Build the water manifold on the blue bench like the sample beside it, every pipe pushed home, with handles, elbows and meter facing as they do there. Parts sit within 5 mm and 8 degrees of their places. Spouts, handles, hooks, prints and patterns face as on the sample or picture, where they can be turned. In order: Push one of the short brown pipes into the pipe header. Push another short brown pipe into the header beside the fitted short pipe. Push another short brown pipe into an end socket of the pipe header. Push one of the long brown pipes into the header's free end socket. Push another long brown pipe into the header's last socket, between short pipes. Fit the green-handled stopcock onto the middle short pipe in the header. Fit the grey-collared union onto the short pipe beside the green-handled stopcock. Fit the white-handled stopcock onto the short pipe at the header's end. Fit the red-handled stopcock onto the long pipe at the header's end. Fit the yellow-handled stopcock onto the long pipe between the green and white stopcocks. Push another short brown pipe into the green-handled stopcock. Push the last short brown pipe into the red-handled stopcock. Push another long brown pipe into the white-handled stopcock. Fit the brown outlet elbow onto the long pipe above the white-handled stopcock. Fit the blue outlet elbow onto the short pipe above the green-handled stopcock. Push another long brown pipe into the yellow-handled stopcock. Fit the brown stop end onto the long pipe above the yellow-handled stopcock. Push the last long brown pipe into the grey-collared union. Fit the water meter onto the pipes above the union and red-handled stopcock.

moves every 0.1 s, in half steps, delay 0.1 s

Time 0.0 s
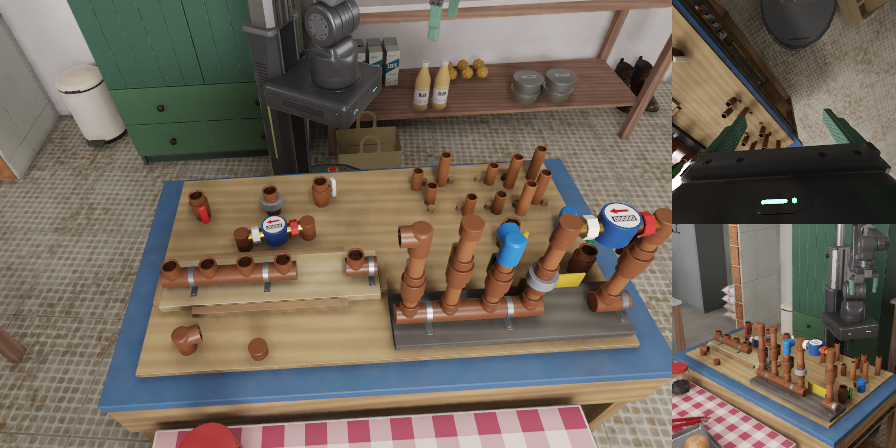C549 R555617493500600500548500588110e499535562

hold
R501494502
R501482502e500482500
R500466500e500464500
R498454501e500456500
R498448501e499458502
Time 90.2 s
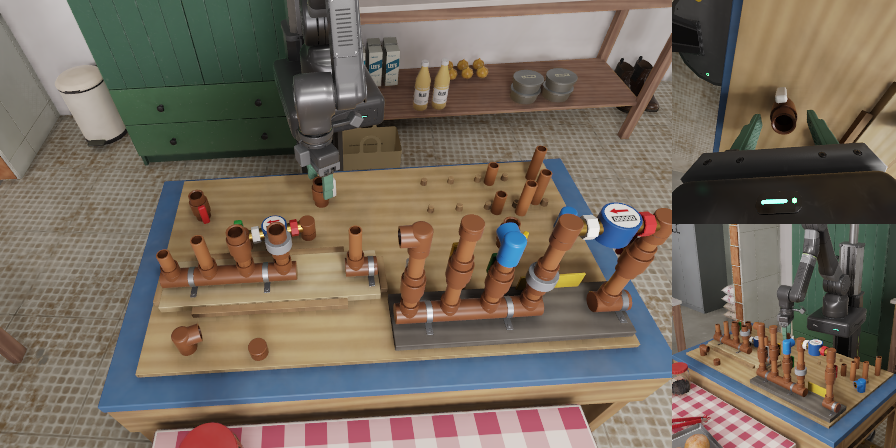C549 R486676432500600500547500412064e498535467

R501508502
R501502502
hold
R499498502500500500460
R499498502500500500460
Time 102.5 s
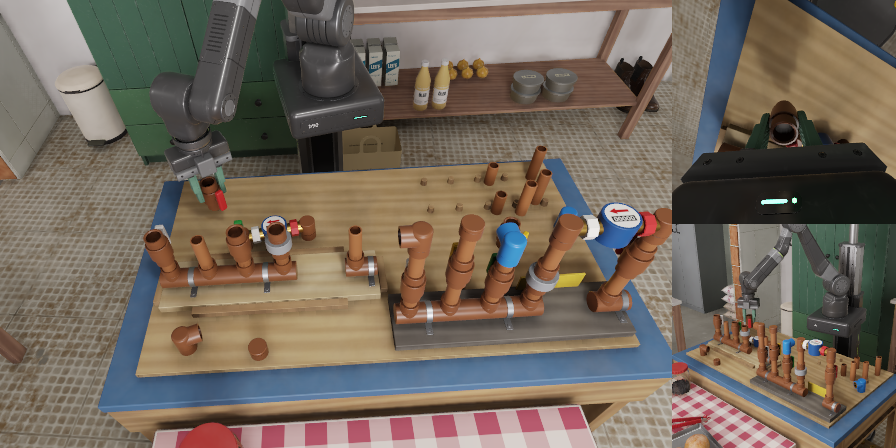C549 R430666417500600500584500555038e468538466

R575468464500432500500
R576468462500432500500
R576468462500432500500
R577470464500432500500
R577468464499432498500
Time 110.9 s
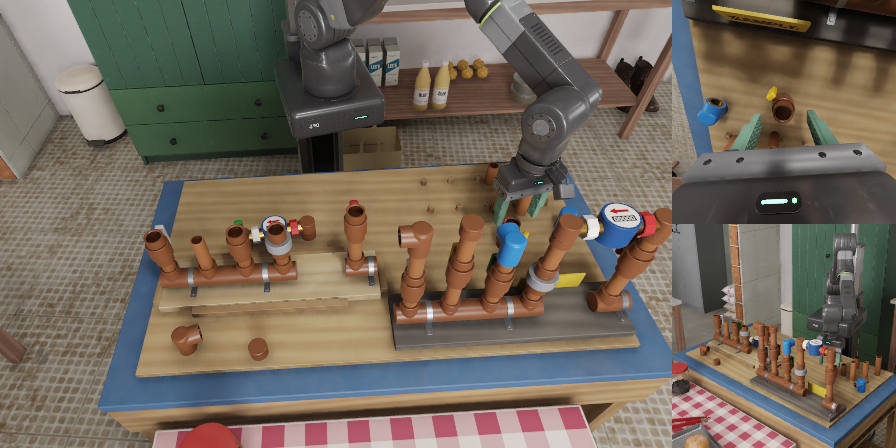C549 R582668397500600500404500474065e546556464

R497550503500492500500
R497556503500496500500
R497544503
R498522501
R498508501
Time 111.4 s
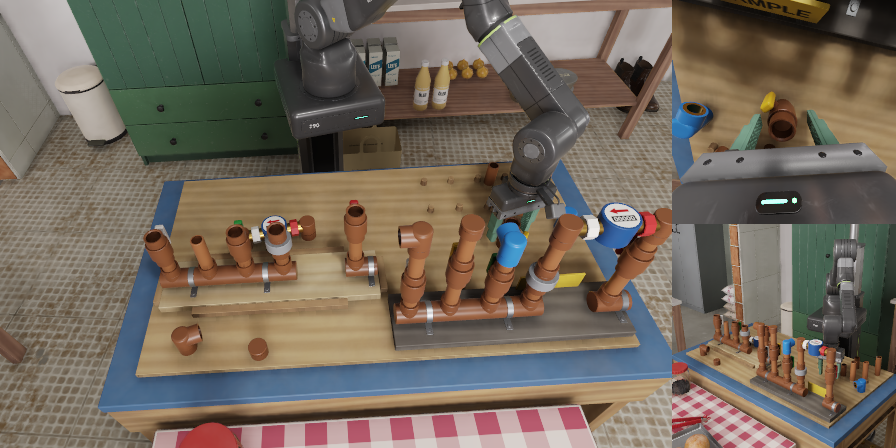C549 R582680398499600500405499469065e549562460

hold
hold
R498498501499500498460
R498498501499500498460
R497496503500500500460
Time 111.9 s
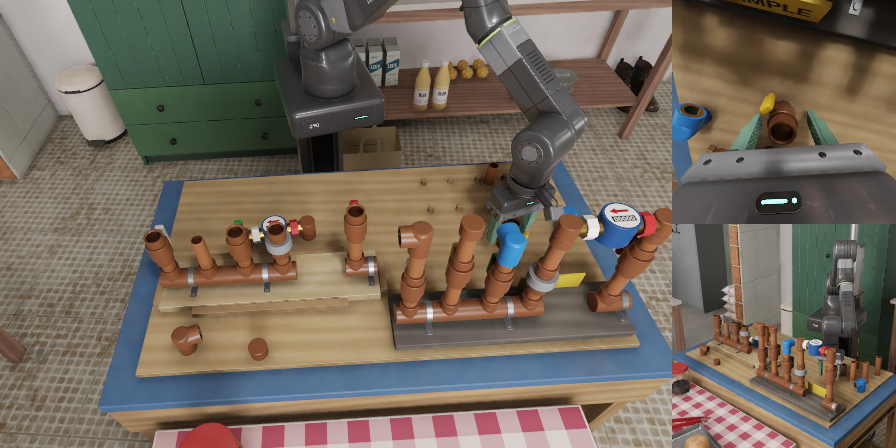C549 R582682398500600500405500468065e549562460

hold
R498498501500500500460
R498498501500500500460
hold
hold
hold
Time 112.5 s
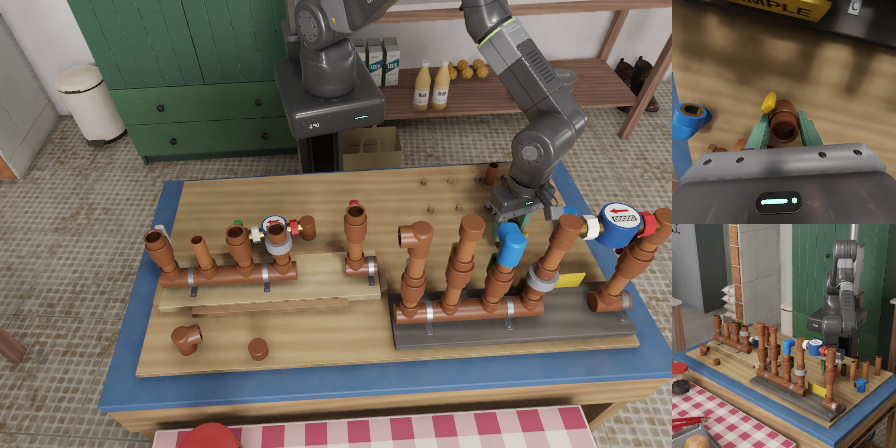C549 R582682398500600500405500468038e549562460

hold
R498484501
R496468501500502500500
R483452505500512500500
R465446508500524500500
R441448511500540500500
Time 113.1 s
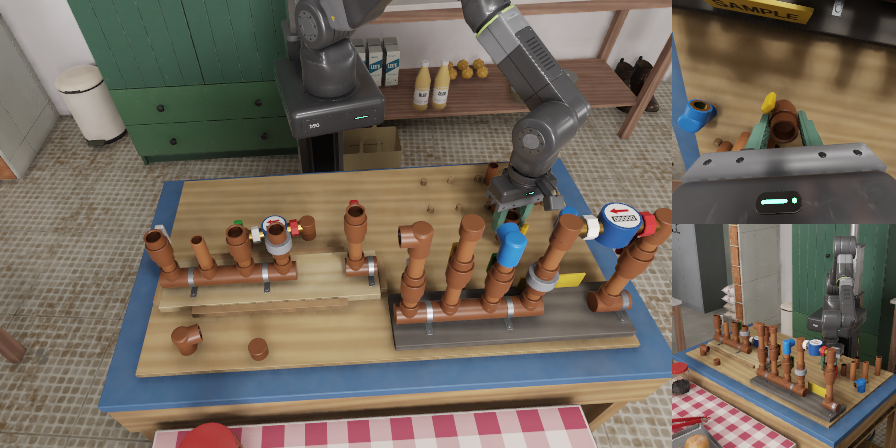C549 R581676398499600500404499472038e547558462

R421458514500556500500
R409468515500564500500
R407472516500566500500
R407472516500568500500
R407472516500568500500
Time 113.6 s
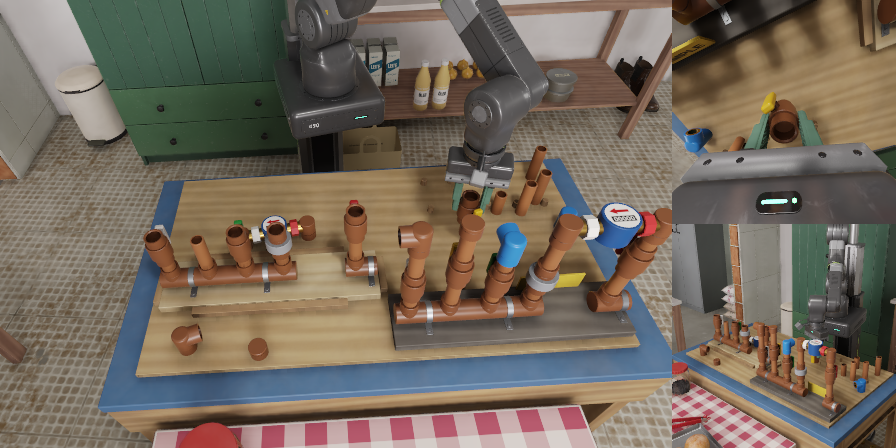C549 R557664402500600500405500530038e533545467

R407474518500566500500
R409474517500566500500
R409474515500566500500
R409474515502566501500
R408472514502568501500
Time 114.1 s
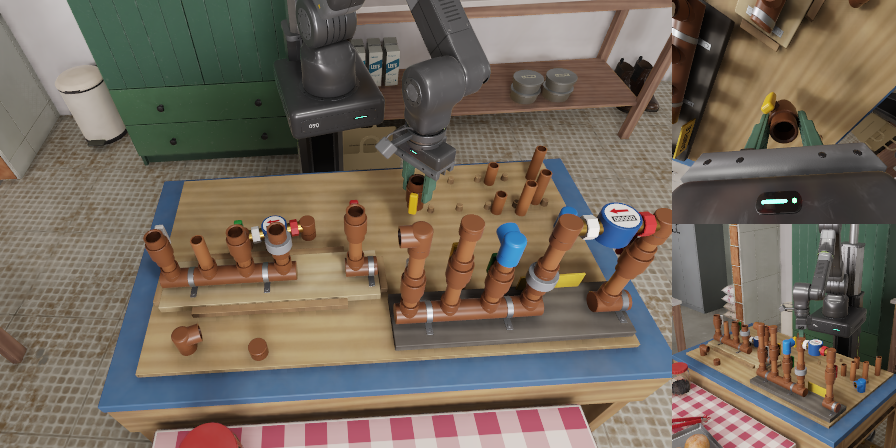C549 R532657406500600500441501581038e519536472

R407472510500568500500
R407472503500566500500
R408472499501566502500
R409474493501566502500
R409472486500566500500
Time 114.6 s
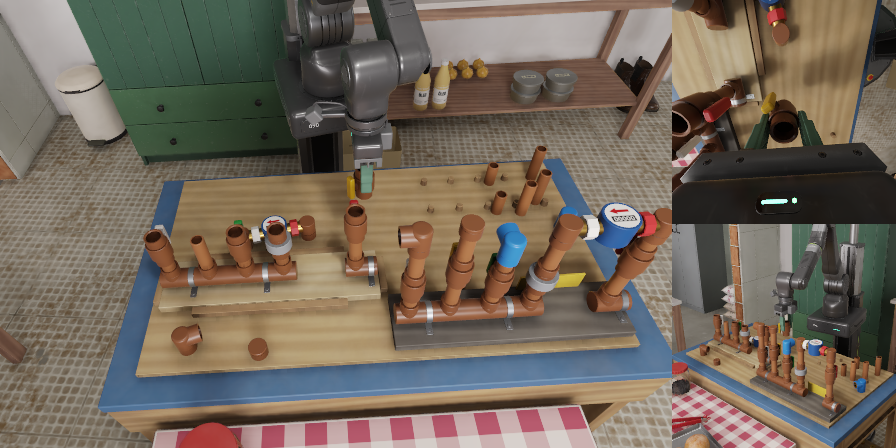C549 R507650407500600500502500600038e506530476

R409472480500566500500
R412474475501568502500
R415474470501568502500
R417474465499566502500
R418474461498566501500
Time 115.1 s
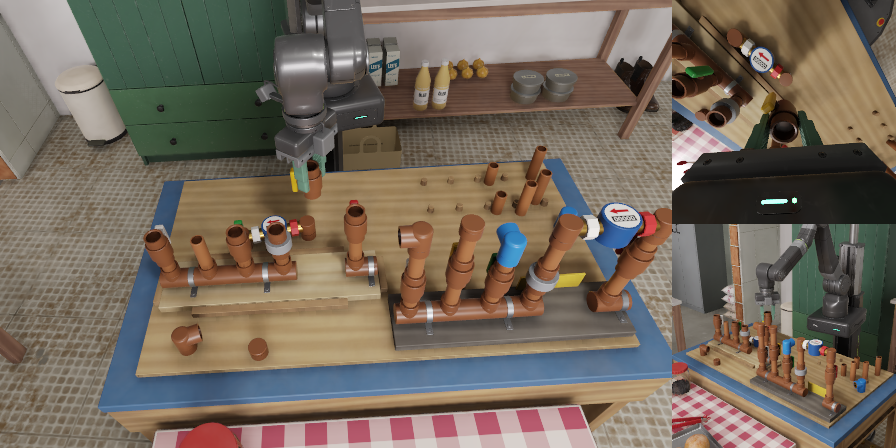C549 R483643400500600500562499579038e495530475

R420472460500566500500
R418472461500566500500
R418474461500566500500
R420474458498566501500
R420476458499568502500
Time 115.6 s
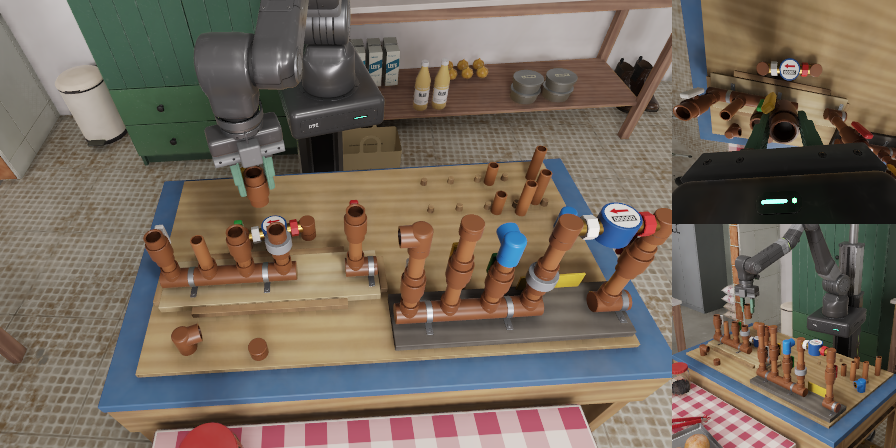C549 R460636388501600500596499526038e485534468

R420482460501568502500
R421488462500566500500
R428502464498560501500
R439516469498552501500
R459532480500536500500
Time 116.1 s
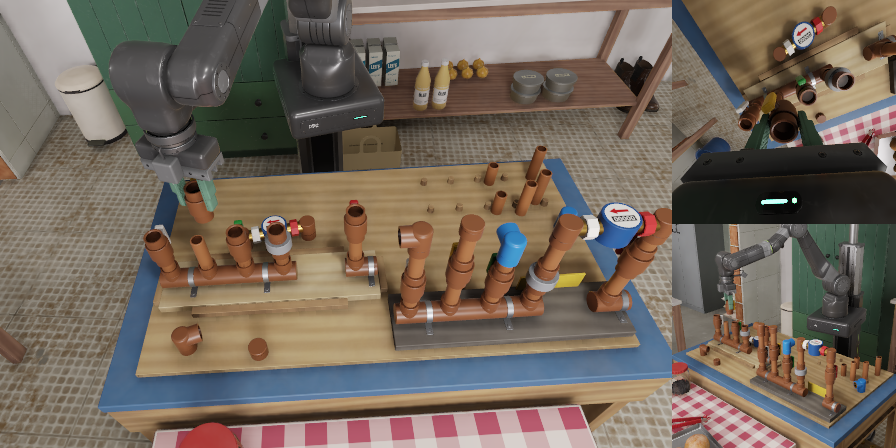C549 R438634377500600500594500466038e475542458

R476542490500520500500
R491536496
R500522500
R503510503
hold
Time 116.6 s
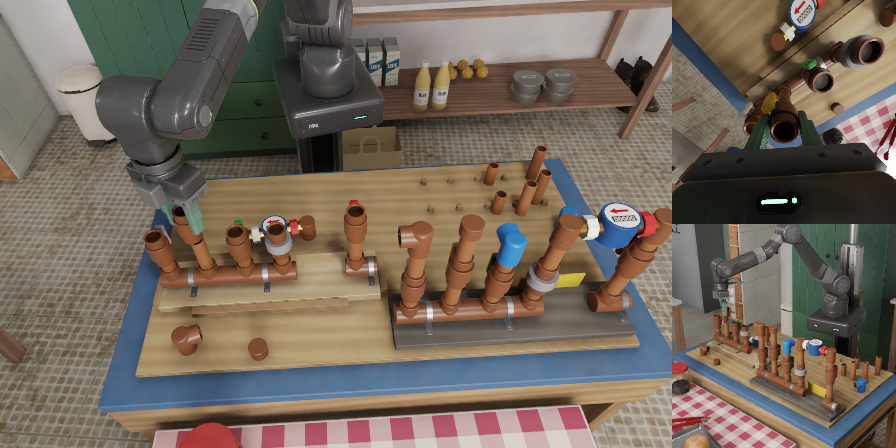C549 R434643375500600500589500454038e471549452

hold
hold
R501496502500502500500
hold
hold
hold
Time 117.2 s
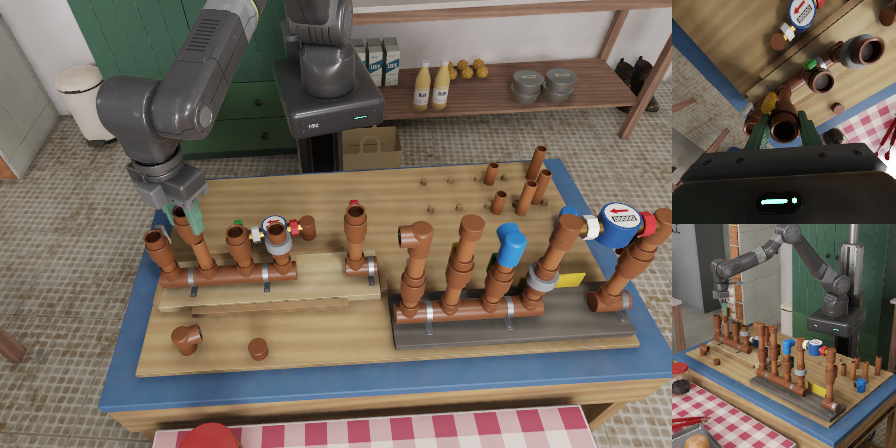C549 R433643375500600500588500453038e471549452

hold
R503498503
R505498503
R505498503
hold
R503498503
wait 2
R501500502
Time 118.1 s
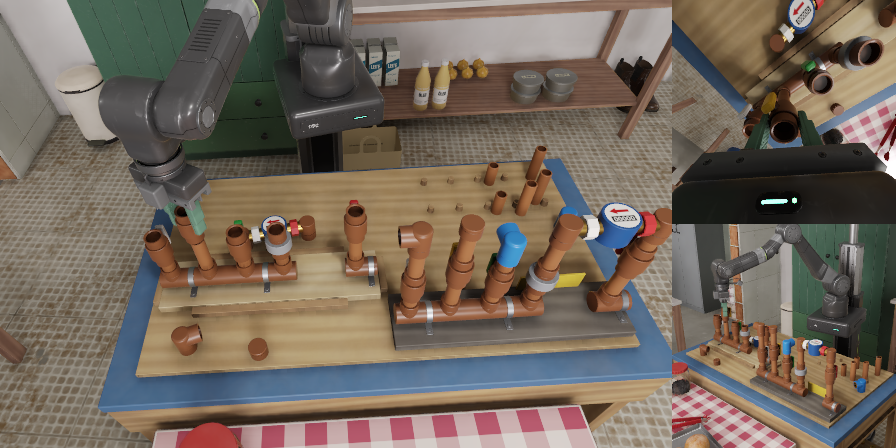C549 R434643375500600500588500453038e471549452

R501506502498504501500
R501510502
R501512504
R503514503
R502518501
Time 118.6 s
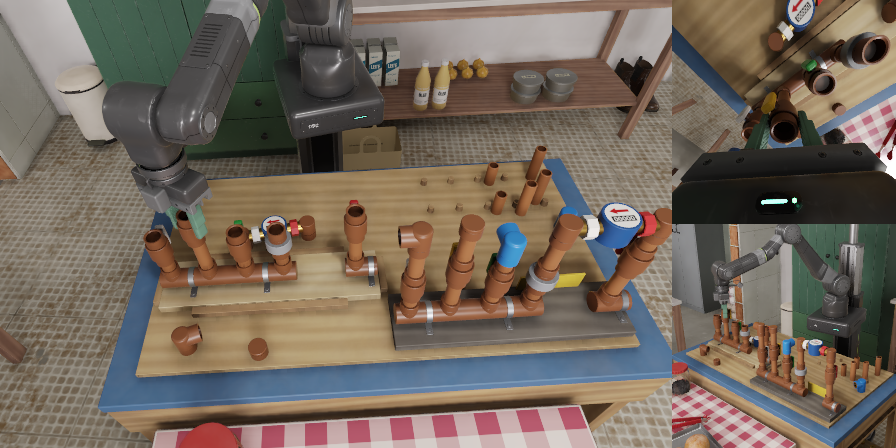C549 R434646375500600500587500452038e471549452

R501524502
R501530504
R501534504
R501536504
R501542502
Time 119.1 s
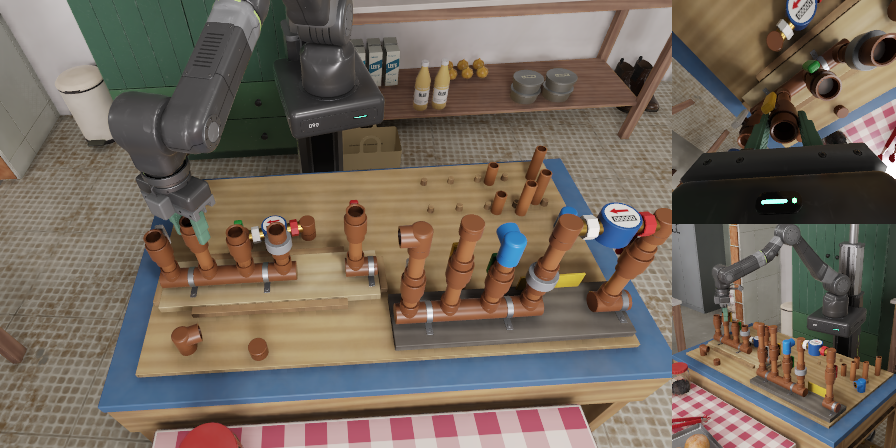C549 R434650375500600499587499452038e470550450

R501546502
R501548502
hold
R501546502
R501542502
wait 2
R501524502502500501510
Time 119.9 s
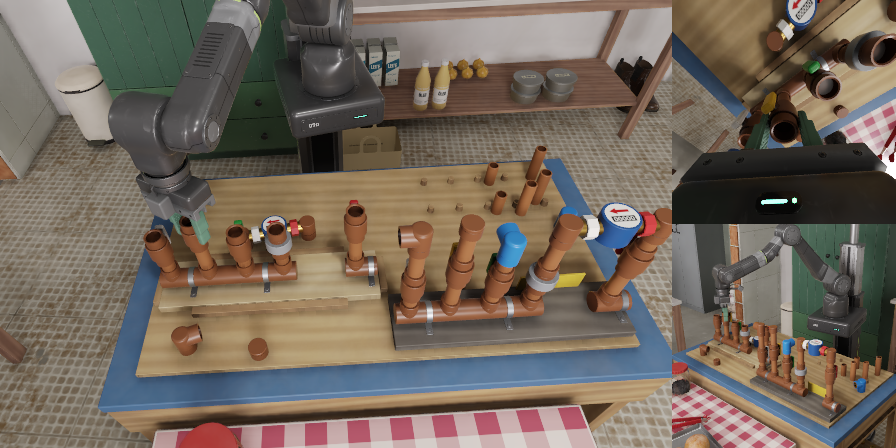C549 R434650375501600499588499452038e470551450

R501508502502500501514
R501504502
hold
hold
R502492506
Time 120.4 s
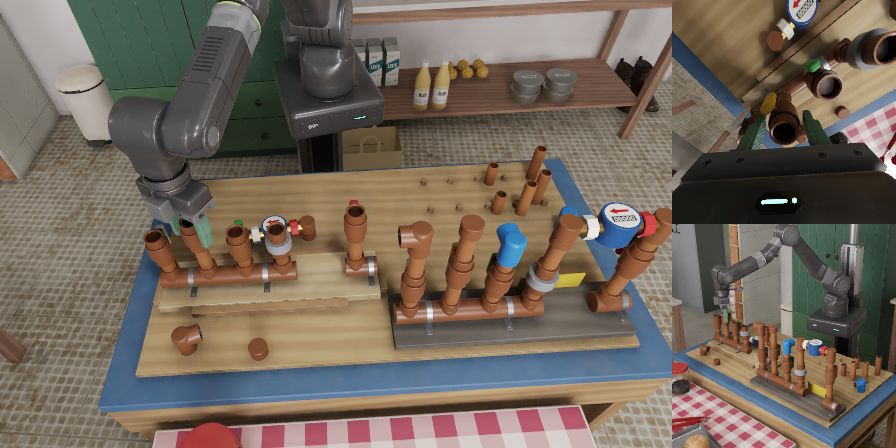C549 R434651375500600500587500452052e470551450

R501482504
R502468501
R502446501
R505430505
R523434514500494500500
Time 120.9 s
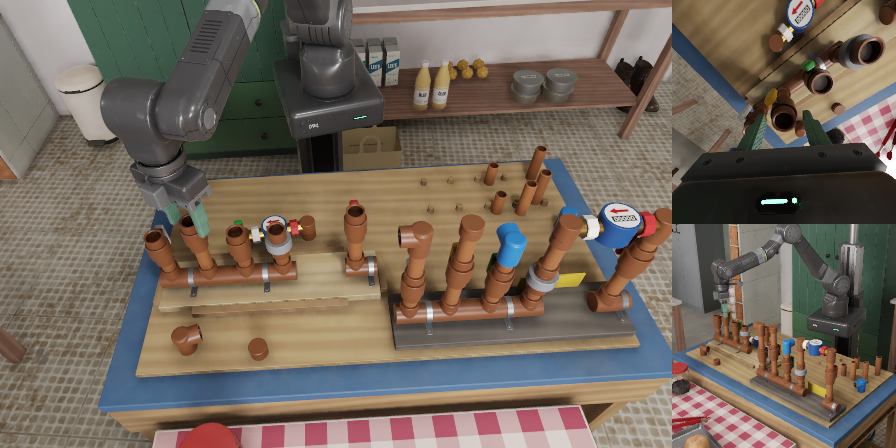C549 R434642375500600500588500452052e471549452

R547454526500488500500
R575478539500480500500
R600500551500474500496
R610516556500470500500
R612524558500470500500
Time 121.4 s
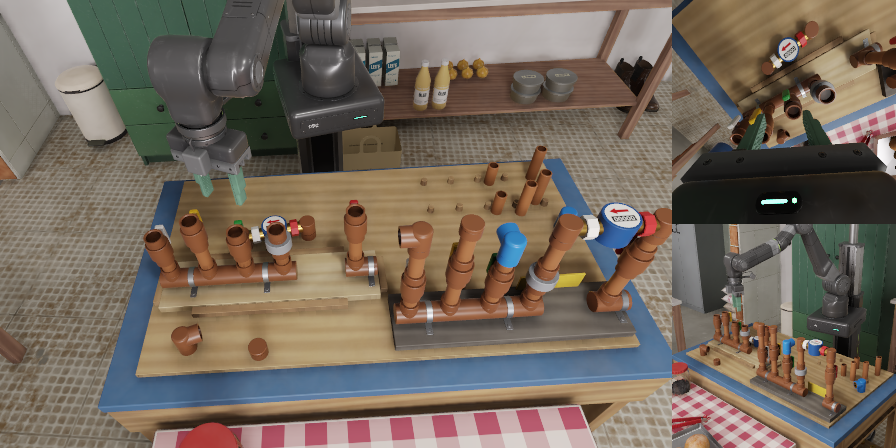C549 R453635384500600500595500467052e480538462

R612528558500470500500
R612528558500470500500
R611528556499470498500
R613528555499470498500
R613528553502470499500
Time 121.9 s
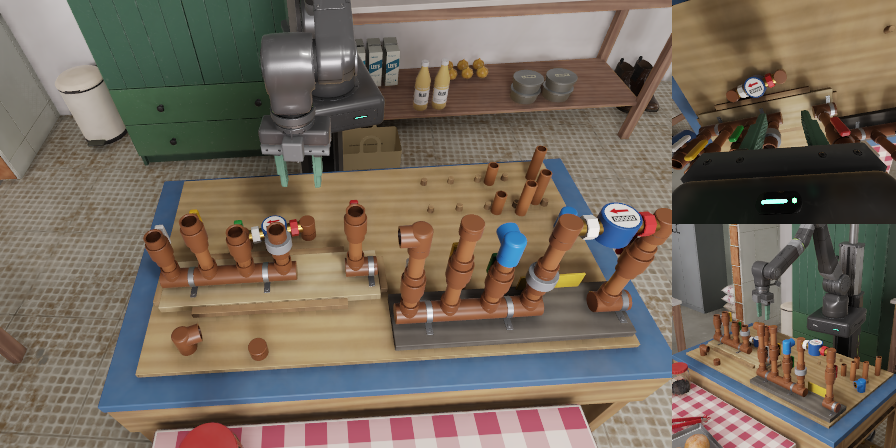C549 R481642398500600500600500493048e493530473

R616528548502470499500
R616528542499470498500
R617528538499470498500
R619528533500470500500
R620528528500470500500
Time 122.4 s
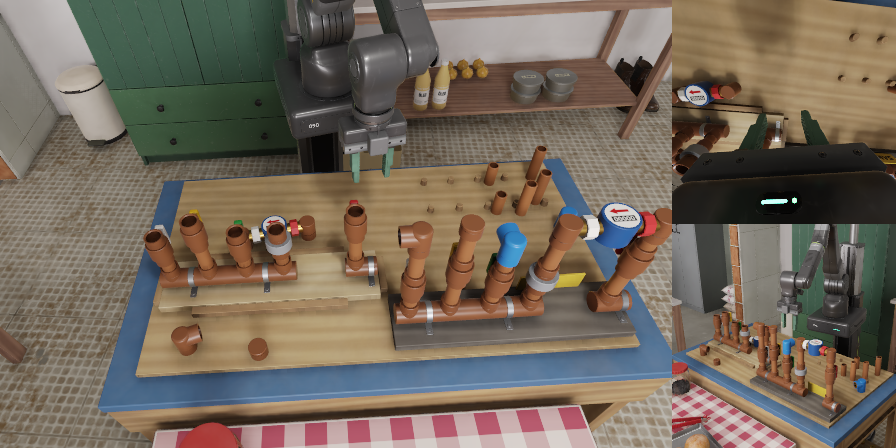C549 R516651411500600500597500525048e507529479

R621528524499470498500
R622528521499470498500
R622528519501470498500
R621528518501470498500
R619528518499470498500
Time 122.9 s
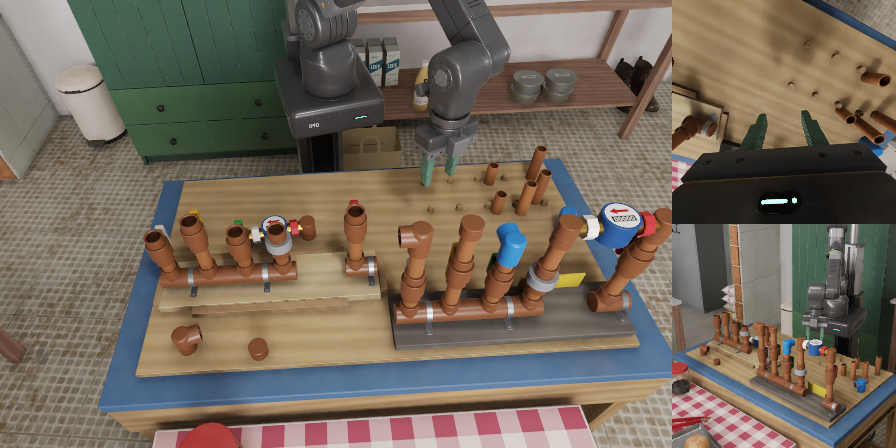C549 R550659417500600500586500551048e524534478

R618528519500472500500
R607526518500474500500
R594526515499478498500
R570526511499482498500
R548528509499486498500
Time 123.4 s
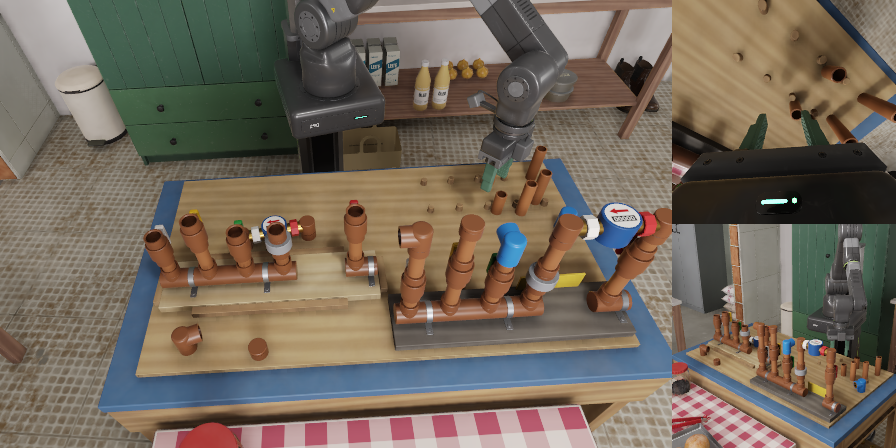C549 R579667421499600500571501571048e542543477

R526524505
R509518502
R500508500
hold
hold
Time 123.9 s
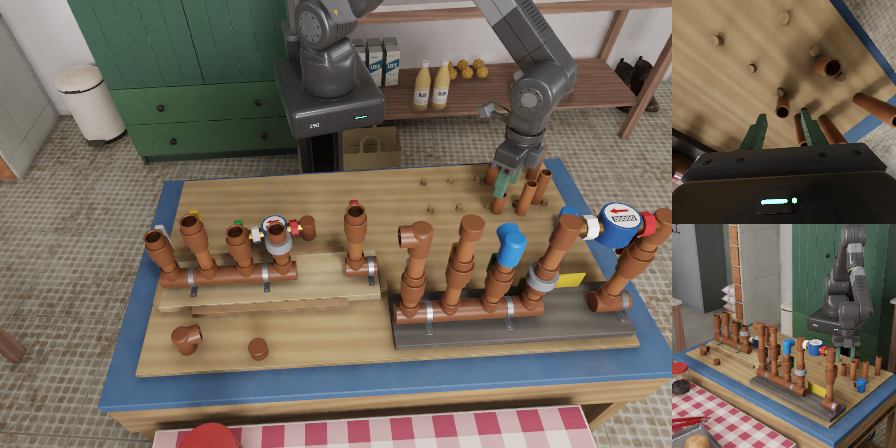C549 R584672421500600500568500574048e547548476

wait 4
R494498500
hold
hold
hold
R496510501
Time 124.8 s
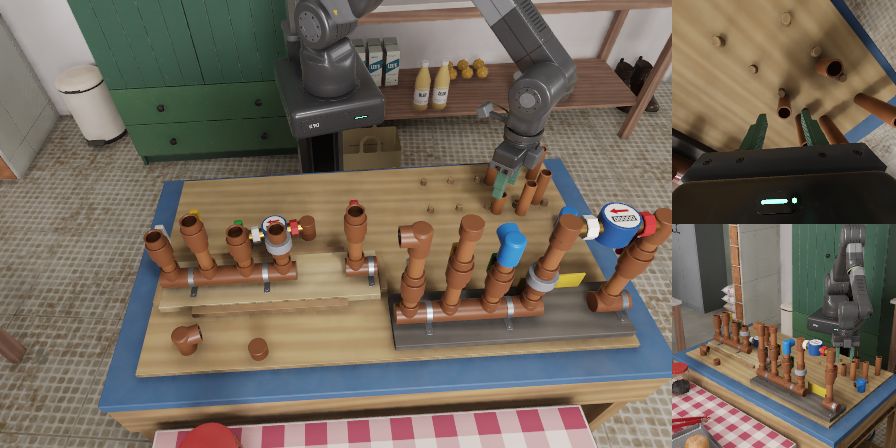C549 R584672421500600500568500574048e547548476

R496524501
R496538501
R496544501
R496534501
R498516501
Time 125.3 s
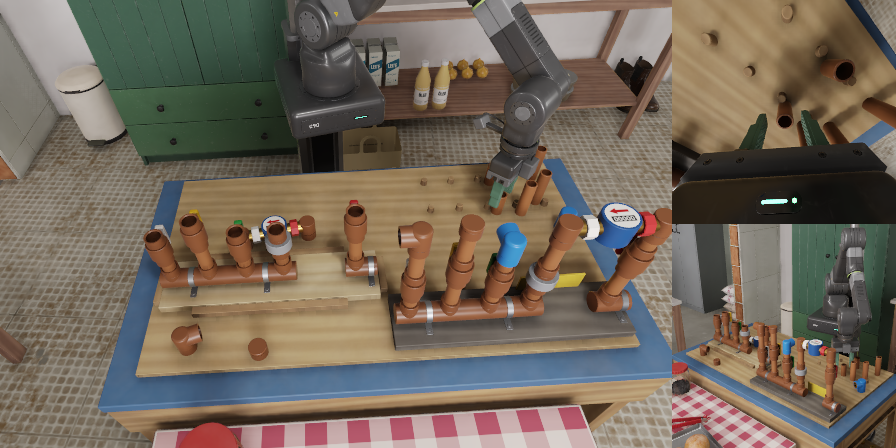C549 R583680421500600500568500574048e550552473

R498504501
hold
R499500502500500500460
R499498502500500500460
R498498501500498500460
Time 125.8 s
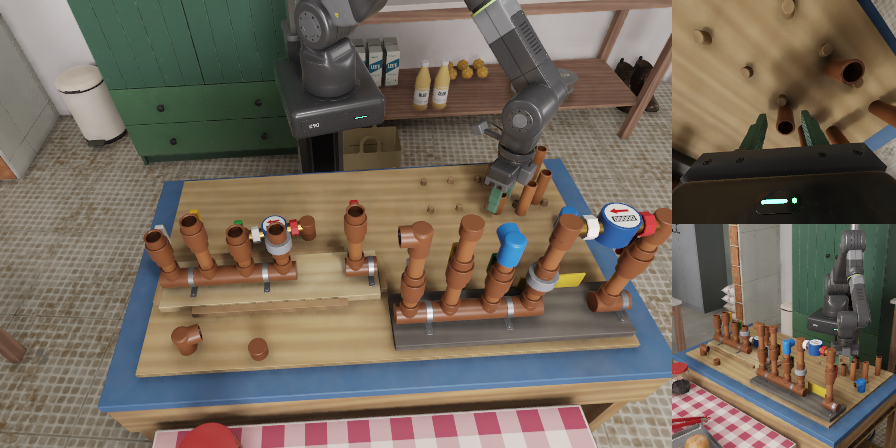C549 R583682421500600500568500574048e551553472

hold
R496498501500500500468
hold
R499498502
hold
hold
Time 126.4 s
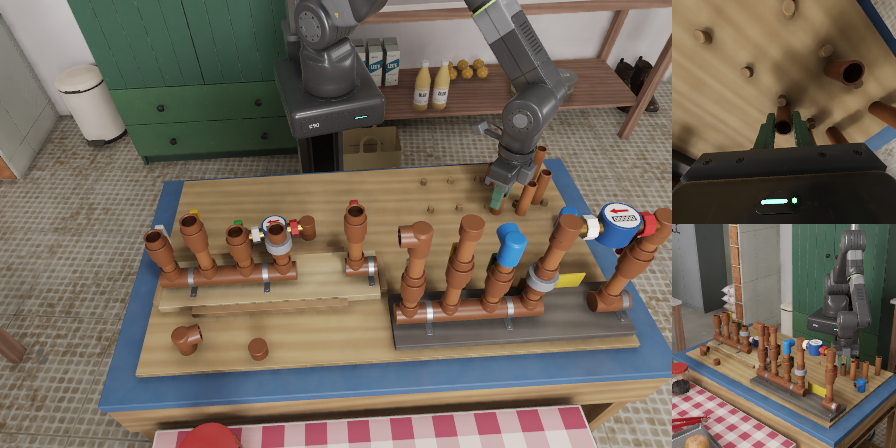C549 R583682421500600500567500574023e551553472

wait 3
R498484501
R496468499
R481452499500502500500
R462442496500506500500
R429444491500512500500
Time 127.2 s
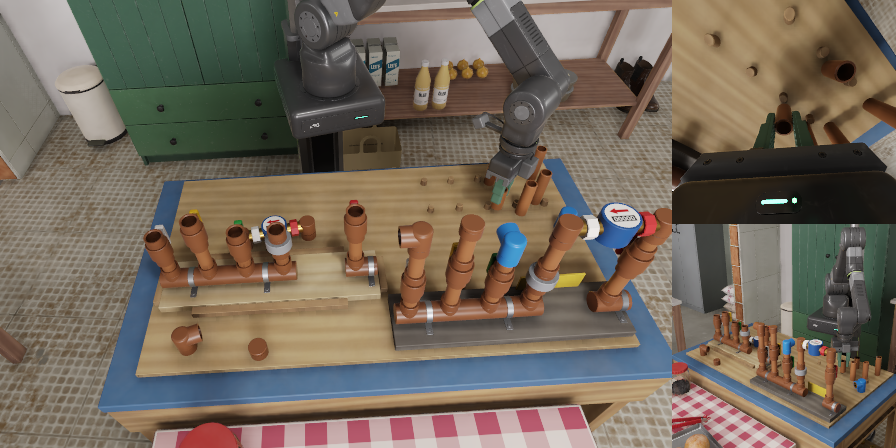C549 R582676421500600500568500574023e548549474

R398450485500516500500
R381456484500518500500
R377460483500520500500
R376462481500520500500
R376462481501520502500
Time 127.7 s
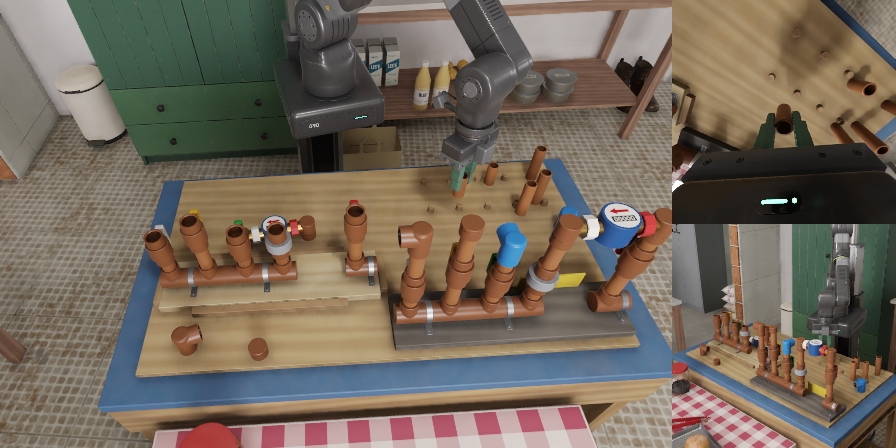C549 R559664417500600500577500564023e530537476

R376462481501520502500
R377462477501520502500
R378462472501520502500
R381462467500520500500
R383462460498520501500
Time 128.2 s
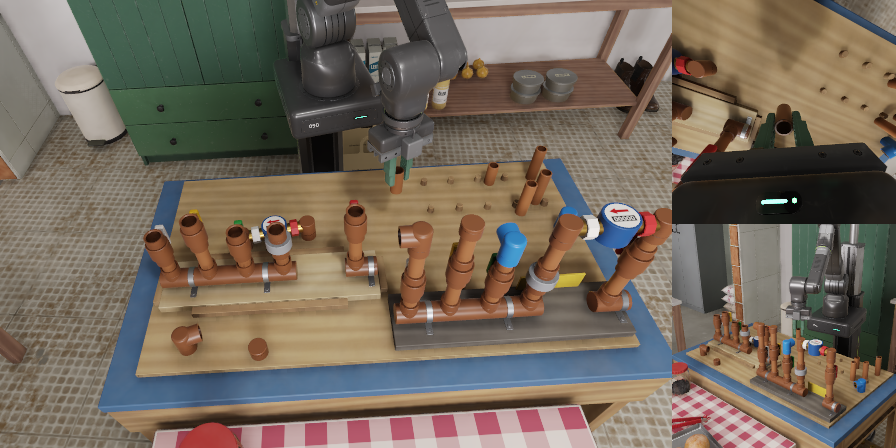C549 R522653411500600500588500547023e511531477

R383462454499520502500
R386462449501520502500
R389462446501520502500
R390462444501520502500
R392462441498520501500
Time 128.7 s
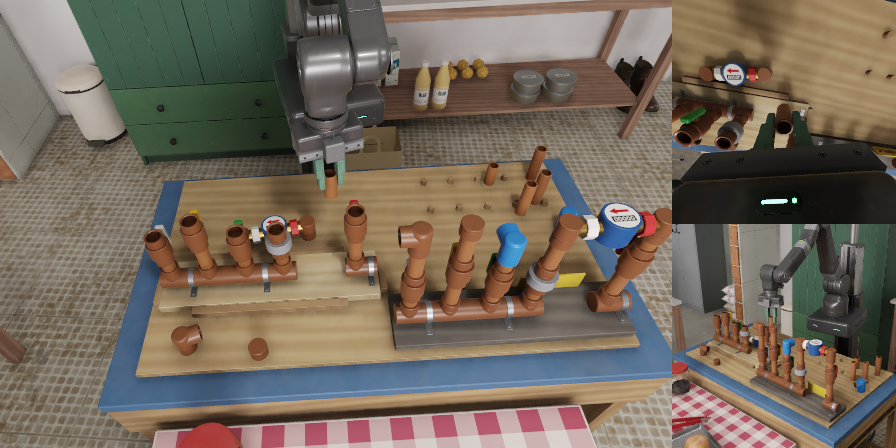C549 R490643398500600501596500529023e497531473

R392464441498520501500
R395466445500520500500
R404476448500518500500
R417488455499514502500
R439510467499510502500
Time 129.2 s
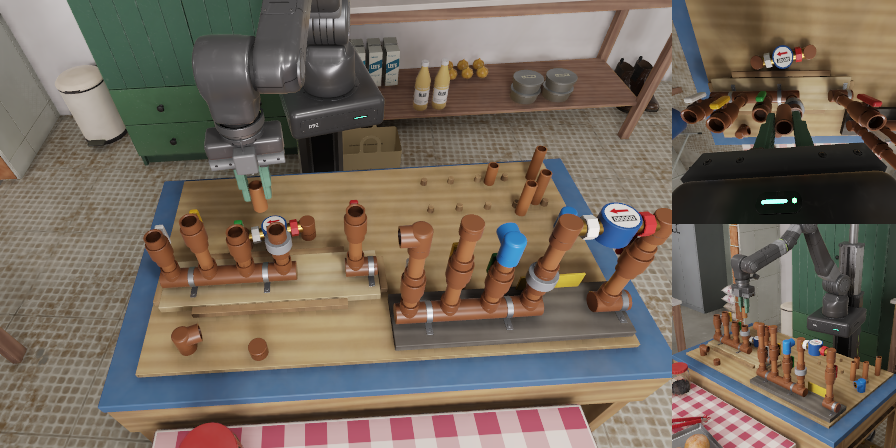C549 R461634381501600501599499511023e485538463

R463526481500508500500
R483526492
R496520499
R503510503
R503502503
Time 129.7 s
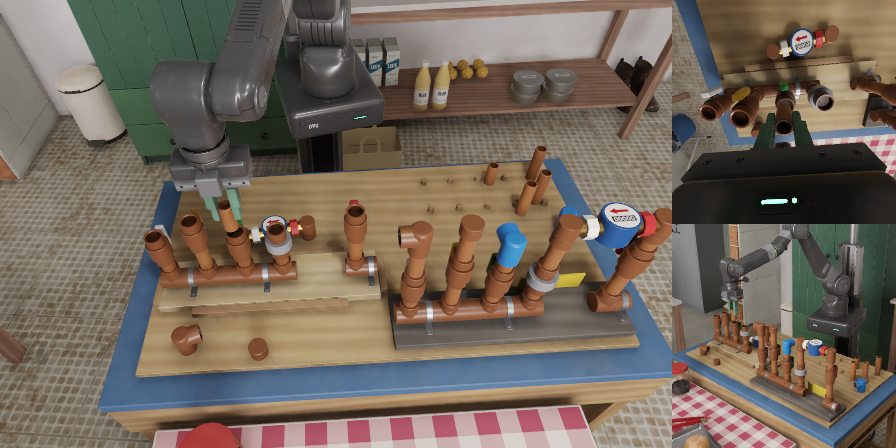C549 R451639376501600501600499505023e480543456

hold
hold
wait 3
R505498503
R505498505
hold
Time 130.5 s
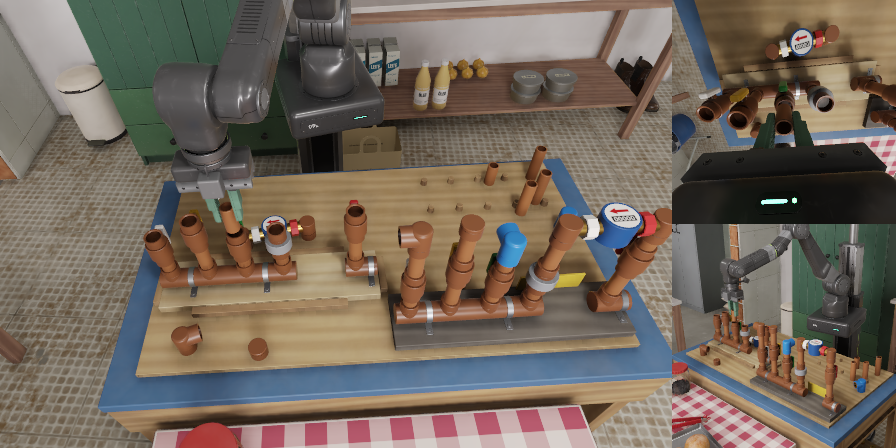C549 R452640376500600500600500505023e480543456

hold
R502498501
hold
R501502502
R501506502
R501510504
R503512503
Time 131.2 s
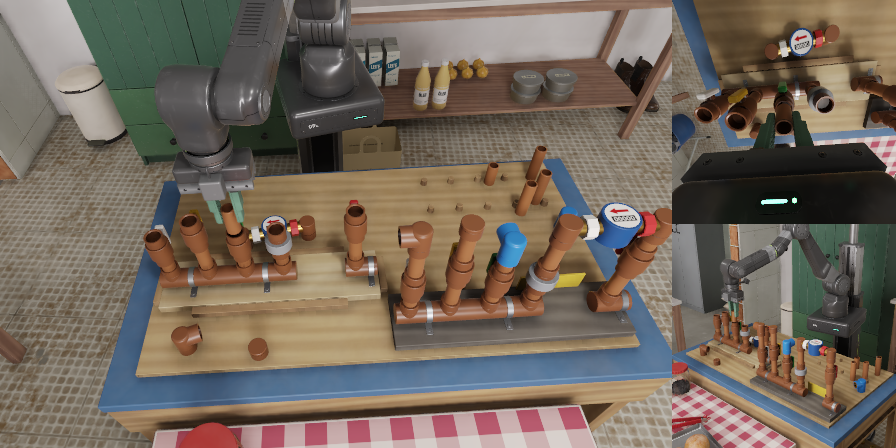C549 R452641376500600500600500505023e480543456

R502514501
R501516502
R501526502
R501540502
R503546503
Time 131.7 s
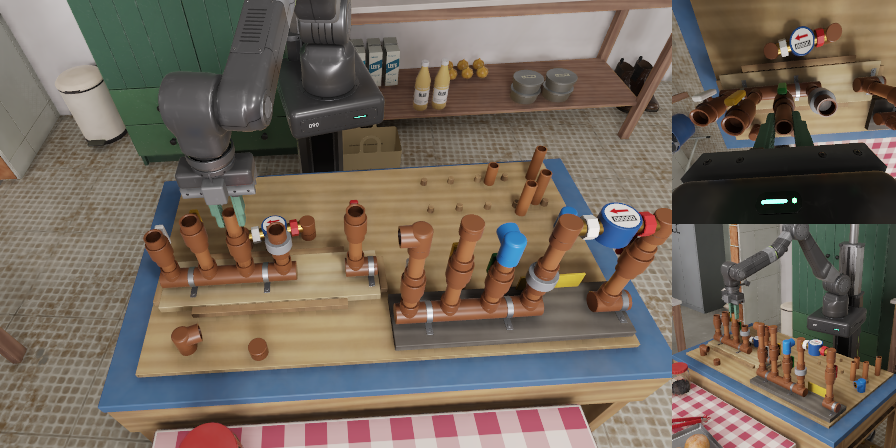C549 R452643376500600500600500505023e480544455

R503556503
R503558503
R501550502
R501546502
hold
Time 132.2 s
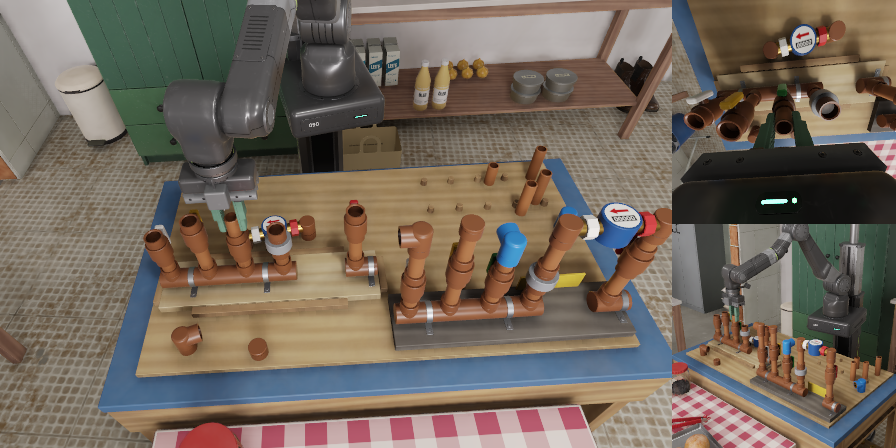C549 R452646376500600499600500505023e480545453

hold
R502542501
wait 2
R503522503502500499510
R501508504502500499514
R501504504
hold
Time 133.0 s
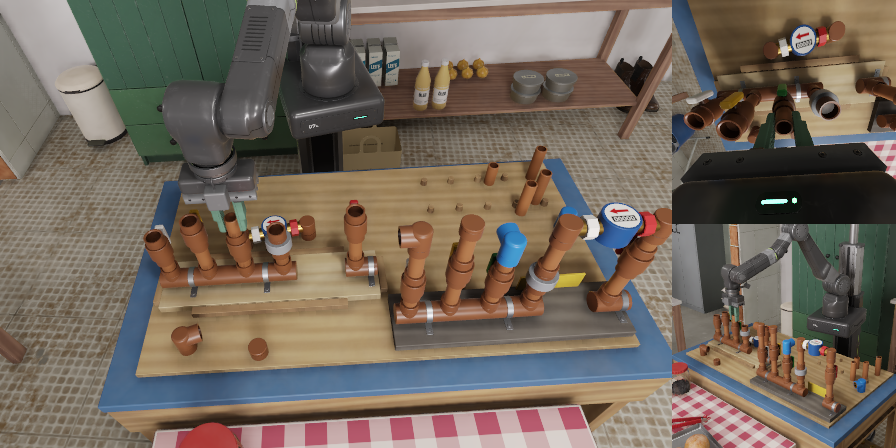C549 R452646376500600500600500505023e480545454

hold
R502496501
R501482504
R501468504
R503454503
